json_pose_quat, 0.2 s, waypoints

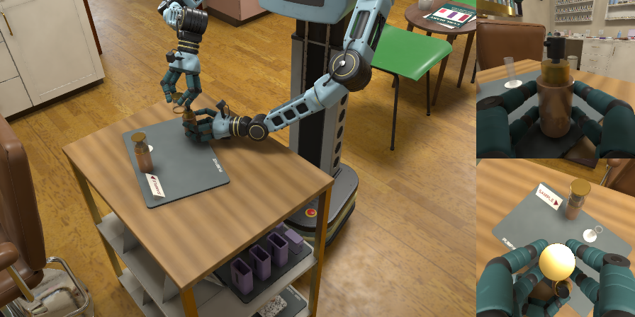R 533 -131 954, 55 8 -83, 15 -99 0, 19, tips 19 -16 130, 19 19 130, -19 21 131, -19 -19 131. L 484 -147 829, 34 -94 -9, -94 -34 0, 35, tips 19 25 131, 19 -26 131, -19 -26 131, -19 25 131. Base. Camera 1267 643 1647, -59 -46 -66, -58 81 -5
{"right": {"position": [0.533, -0.131, 0.954], "rotation": [0.022, -0.955, -0.071, -0.287], "gripper": 0.019, "thumb": [0.019, -0.016, 0.130], "index": [0.019, 0.019, 0.130], "middle": [-0.019, 0.021, 0.131], "ring": [-0.019, -0.019, 0.131]}, "left": {"position": [0.484, -0.147, 0.829], "rotation": [0.389, 0.605, -0.424, 0.551], "gripper": 0.035, "thumb": [0.019, 0.025, 0.131], "index": [0.019, -0.026, 0.131], "middle": [-0.019, -0.026, 0.131], "ring": [-0.019, 0.025, 0.131]}, "base": [0.000, 0.000, 0.000]}

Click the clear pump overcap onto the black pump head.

{"right": {"position": [0.484, -0.152, 0.947], "rotation": [0.024, -0.958, -0.088, -0.271], "gripper": 0.004, "thumb": [0.019, -0.004, 0.125], "index": [0.019, -0.001, 0.122], "middle": [-0.019, -0.002, 0.121], "ring": [-0.019, 0.003, 0.121]}, "left": {"position": [0.484, -0.147, 0.830], "gripper": 0.020, "thumb": [0.019, 0.005, 0.124], "index": [0.020, 0.008, 0.115], "middle": [-0.018, 0.007, 0.117], "ring": [-0.018, -0.006, 0.118]}}
